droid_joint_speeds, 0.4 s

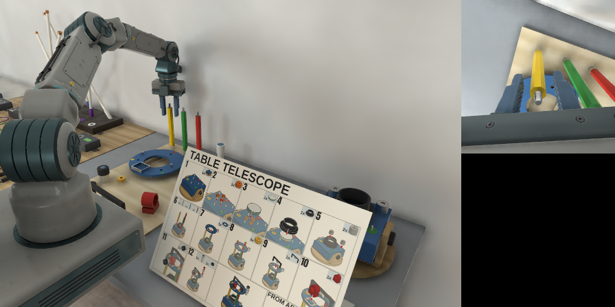R joints -42 63 -37 57 35 69 -14, 666 300 158, 0 0 -100, 40 -91 0, 38. Torso joints 579. Base. Camera -198 -623 619, 72 53 -45, 60 -80 1

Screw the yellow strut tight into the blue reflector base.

[0.00, 0.00, 0.00, 0.01, 0.00, 0.00, 0.00, 0.97, 0.000, 0.000, 0.000, 0.000]
